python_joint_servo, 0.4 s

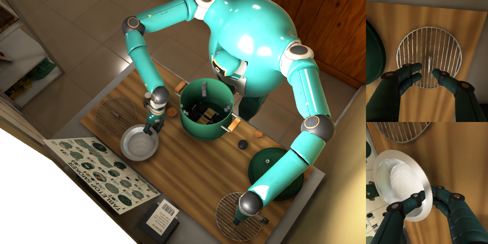R joints 101 45 -91 97 72 -68 -97, 552 -80 916, 38 -2 -93, -92 7 -38, 0, tips 0 -8 145, 12 6 146, -12 6 146. L joints 110 68 -124 66 -55 66 12, 553 431 938, 0 0 -100, 100 9 0, 20, tips 0 19 146, 12 -18 147, -12 -18 147. Torso joints 472. Base. Camera 769 423 2087, -27 -34 -90, -69 72 -6
right.servo_j([1.758, 0.781, -1.594, 1.690, 1.261, -1.189, -1.685])
right.gripper.move(0.000)
right.move_thumb(0.000, -0.008, 0.145)
right.move_index(0.012, 0.006, 0.146)
right.move_middle(-0.012, 0.006, 0.146)
left.servo_j([1.928, 1.187, -2.160, 1.158, -0.956, 1.160, 0.206])
left.gripper.move(0.020)
left.move_thumb(0.000, 0.019, 0.146)
left.move_index(0.012, -0.018, 0.147)
left.move_middle(-0.012, -0.018, 0.147)
torso.move(0.472)
base.move(0.000, 0.000, 0.000)

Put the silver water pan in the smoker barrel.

right.servo_j([1.821, 0.811, -1.494, 1.706, 1.370, -1.307, -1.381])
right.move_thumb(0.000, 0.023, 0.123)
right.move_index(0.012, -0.021, 0.130)
right.move_middle(-0.012, -0.021, 0.130)
left.servo_j([1.927, 1.187, -2.160, 1.158, -0.956, 1.159, 0.206])
